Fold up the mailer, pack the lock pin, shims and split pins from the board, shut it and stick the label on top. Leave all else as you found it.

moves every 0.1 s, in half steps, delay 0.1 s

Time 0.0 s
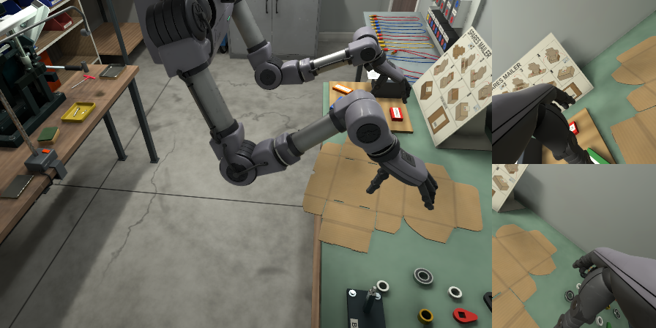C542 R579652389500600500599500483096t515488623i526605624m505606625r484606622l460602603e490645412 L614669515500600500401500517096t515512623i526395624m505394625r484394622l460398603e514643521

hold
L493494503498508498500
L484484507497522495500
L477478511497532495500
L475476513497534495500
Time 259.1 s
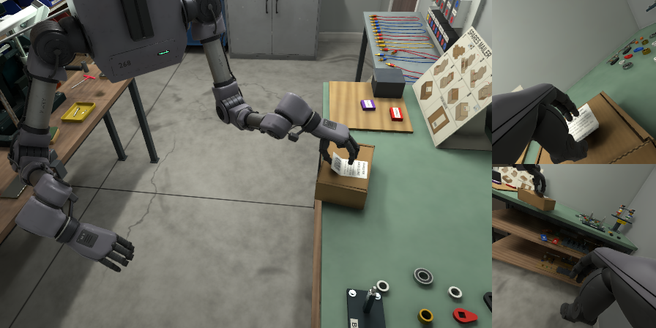C542 R405697386516596521594492467046t515517624i523577626m505578625r486578621l466578610e330664449 L563679448529595490410531531046t515488622i523426625m505427625r489460566l473462559e478674518

L518496494510498529500t500512500m500492500
L518498494511500527500t500506500
L517498496511500527500t500500501
L517500496510500529500t500496501
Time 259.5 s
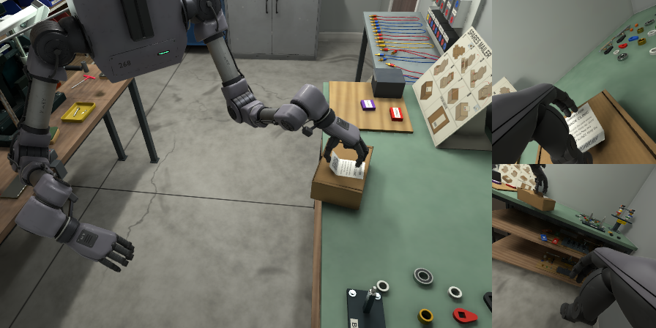C542 R405697386516596521594492467046t515517624i523577626m505578625r486578621l466578610e330664449 L566678447507600498405507532069t515501622i524417625m505417625r489460566l473463559e492668510

L518502494510500529500t500494501
L520504494510500529500t500493500
L518508494508500528500t500494500
L515508495509500526500t500495500
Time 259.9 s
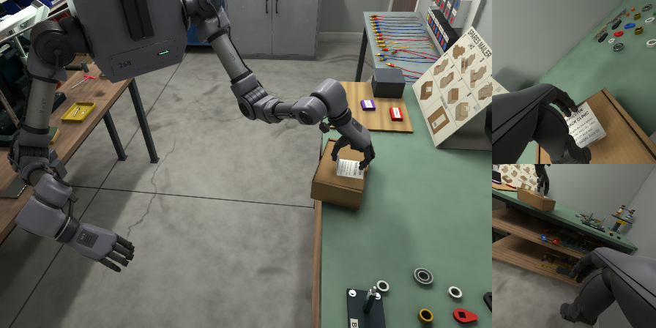C542 R405697386516596521594492467046t515517624i523577626m505578625r486578621l466578610e330664449 L569679446488599504406488531062t515494623i524417625m505417625r489460566l473463559e499663506

L511508496508500520500t500496501
L509506498505500515500t500496501
L509506498503500513500
L506506499504500511500
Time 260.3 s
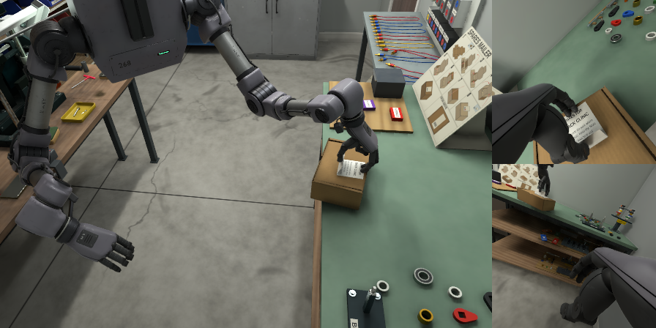C542 R405697386516596521594492467046t515517624i523577626m505578625r486578621l466578610e330664449 L571680445474596508409473531056t515489624i524418625m505417625r489460566l473463559e506656502

hold
L500508502i500496500m500498500
Li500495500
Lt501500500i501494500m500497500
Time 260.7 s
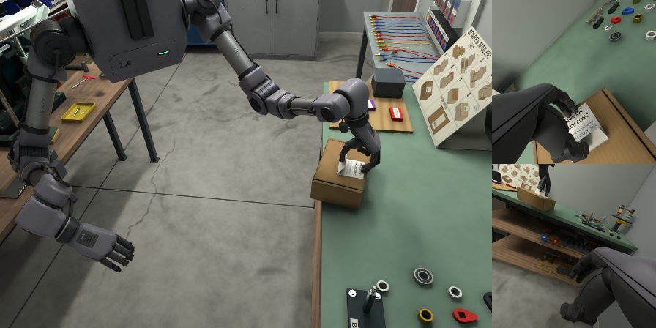C542 R405697386516596521594492467046t515517624i523577626m505578625r486578621l466578610e330664449 L572680445471595509410470531054t515488624i523420625m505418625r489460566l473463559e508654501

L498508502502500502500t500501501m500497501
L502506500505500513500i501493501m500497501
L506502499509500524500t500501500i501492501m500497501
L506502499512500531500t500501500m500496501
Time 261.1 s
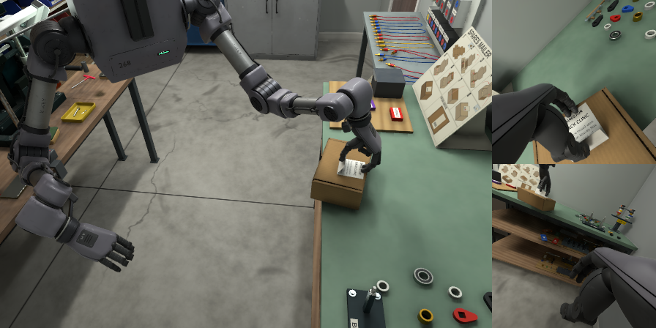C542 R405697386516596521594492467046t515517624i523577626m505578625r486578621l466578610e330664449 L572679445466594511411465530056t515490625i523420625m505418625r489460566l473463559e509653500

L506502499513500534500i501491500
L504504499513500534500i501490500
L504504501512500531500t500499499m500496501
L500508502508500522500i501489500m500496501
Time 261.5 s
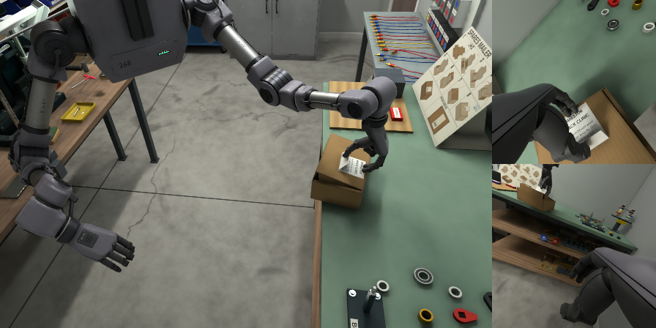C542 R405697386516596521594492467046t515517624i523577626m505578625r486578621l466578610e330664449 L573677444447583518421444527058t515491625i524419625m505417625r489460566l473463559e516641493

Lm500496501
Li501489500
Li501489500
Li501489500
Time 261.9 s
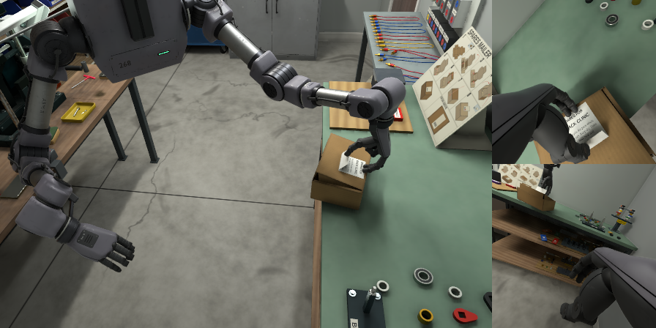C542 R405697386516596521594492467046t515517624i523577626m505578625r486578621l466578610e330664449 L574677444442579519425439525058t516490624i524418625m505416625r489460566l473463559e519635490

Lt499500501m500497501
hold
Lm500498501
L495510503500500500500
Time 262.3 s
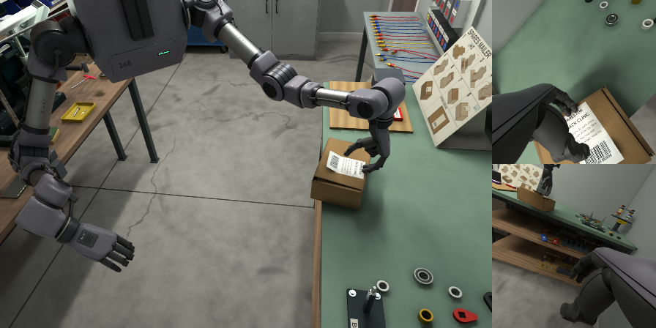C542 R405697386516596521594492467046t515517624i523577626m505578625r486578621l466578610e330664449 L573677444442579519425439525059t515490625i524417626m505416626r489460566l473463559e519635490

L494506501499504494500i501489499
L492504500497508487500m500498500
L492500498493510484500
L493498496494510482500m500501499
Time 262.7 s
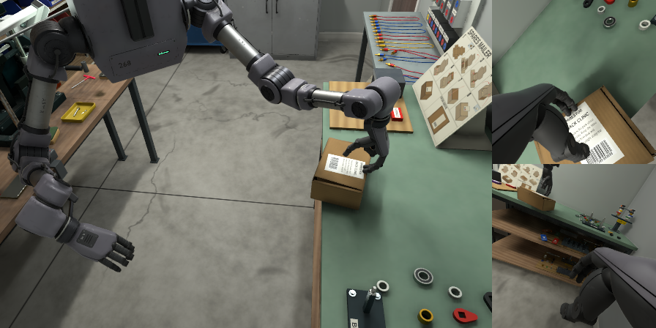C542 R405697386516596521594492467046t515517624i523577626m505578625r486578621l466578610e330664449 L573677444448583520422444529061t515490625i524414625m505414626r489460566l473463559e518638492

L494500499492506480500i500497500m500502500
L492504500491502476500i499505501m500502500
L491508504489500475500i499509501
L491508504489500475500
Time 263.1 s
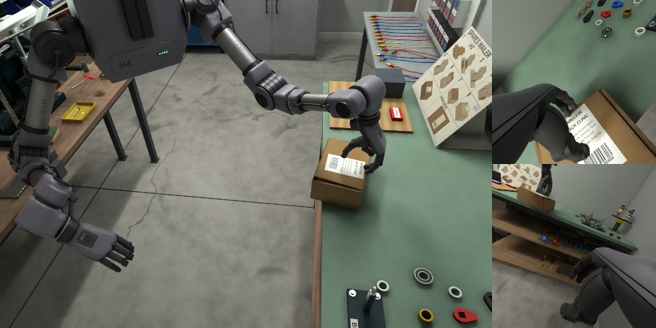C542 R405697386516596521594492467046t515517624i523577626m505578625r486578621l466578610e330664449 L572677444462591516416459535062t515490625i524411626m505416626r489460566l473463559e513646496

L493506503489500475500
L491506502489500475500
L480506508491500476500
L468508514490500478500
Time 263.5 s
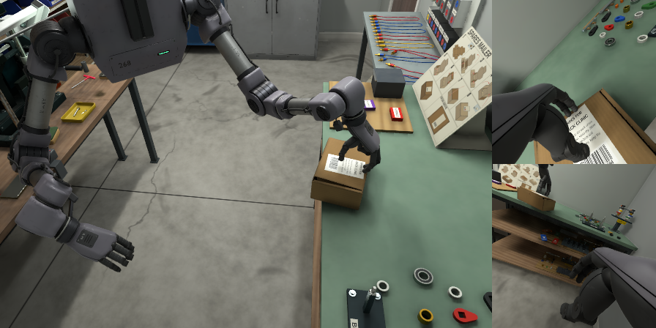C542 R405697386516596521594492467046t515517624i523577626m505578625r486578621l466578610e330664449 L570679445482598508410480538059t515490625i524416626m505416626r489460566l473463559e505658504

L464508515490500479500
L466508515490500479500
L478510510494500482500
L489516504495500487500
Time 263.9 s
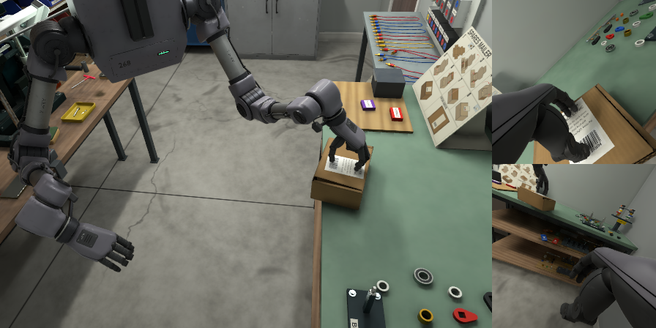C542 R405697387515596521594492467046t515517624i523577626m505578625r486578621l466578610e330664449 L565680447495600502408494539059t515490625i524416626m505416626r489460566l473463559e497665509

L496518501494500489500
L496518501496500491500
L495512503497500493500i500499500m500501500
L498508502t501495499i500502499m500504499r500500499l500500499
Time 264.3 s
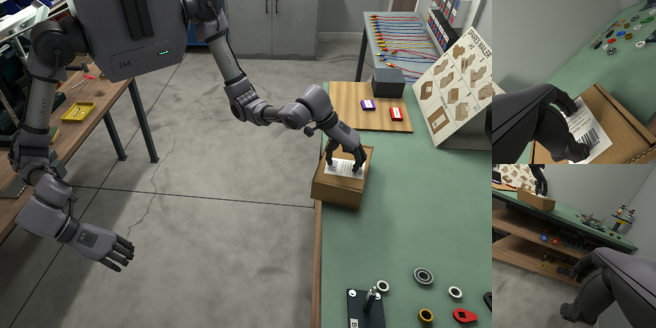C542 R405697386516596521594492467046t515517624i523577626m505578625r486578621l466578610e330664449 L564682447504600498408504539059t514490625i524416626m505416625r489460566l473463559e491669513

Lt501489499i500505499m500506499r500500497l500500497
Lt501487499i499507500m500505499
Lt501501500i500498500m500496500r500500501l500500501
Lm500495501
